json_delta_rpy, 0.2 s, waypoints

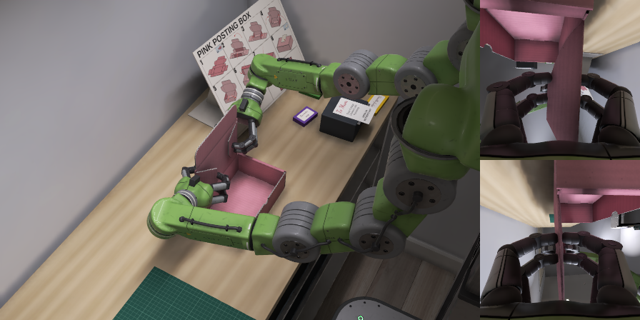R 591 -37 134, -9 90 -42, -99 -10 0, 2, tips 18 -9 128, 18 9 129, -18 11 130, -18 -10 129. L 582 73 135, 10 -90 -42, 99 11 0, 22, tips 18 20 127, 18 -18 128, -18 -20 130, -18 18 126. Base. Camera 24 890 1287, 34 -58 -74, -87 -50 0

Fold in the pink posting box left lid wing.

{"right": {"position": {"x": 1.0, "y": -2.6, "z": 0.5}, "rotation": {"roll": -0.1, "pitch": 0.2, "yaw": -0.2}, "grip": 0.00, "thumb": {"thumb_x": 0.1, "thumb_y": 13.0, "thumb_z": -9.4}, "index": {"index_x": 0.0, "index_y": -22.9, "index_z": -21.0}, "middle": {"middle_x": 0.0, "middle_y": -25.0, "middle_z": -21.0}, "ring": {"ring_x": 0.0, "ring_y": 21.6, "ring_z": -14.4}}, "left": {"position": {"x": -1.6, "y": 2.9, "z": -0.3}, "rotation": {"roll": -0.3, "pitch": -0.1, "yaw": -0.6}, "grip": 0.04, "thumb": {"thumb_x": 0.0, "thumb_y": -6.7, "thumb_z": -1.6}, "index": {"index_x": 0.0, "index_y": 13.0, "index_z": -8.4}, "middle": {"middle_x": 0.0, "middle_y": 13.4, "middle_z": -10.4}, "ring": {"ring_x": 0.0, "ring_y": -10.1, "ring_z": -2.6}}}
